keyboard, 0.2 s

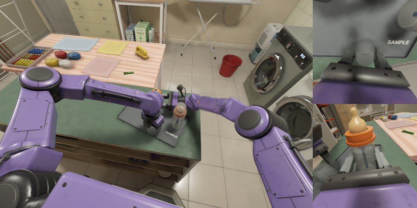R -4 553 453, -98 14 15, 15 -1 99, 54. L -18 597 311, 0 100 0, 79 0 -61, 55. Base. Camera 621, 0 79 61, 100 0 0

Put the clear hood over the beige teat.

R> x5 L> r26 w5 x6
